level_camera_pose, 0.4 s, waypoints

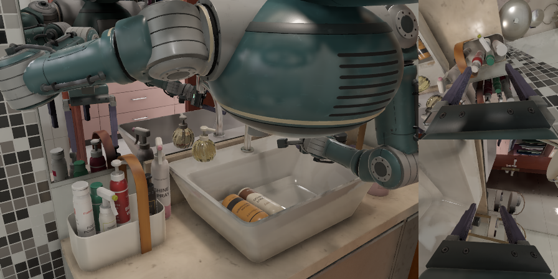R 277 373 1014, -1 21 98, 0 -98 21, 56. L -264 305 747, 0 100 0, -91 0 -42, 80. Camera 584, 0 37 93, 100 -1 0
R569593503499521598500402521056 L434576437500600500409500458080

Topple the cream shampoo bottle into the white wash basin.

R569591501497521598499402521080
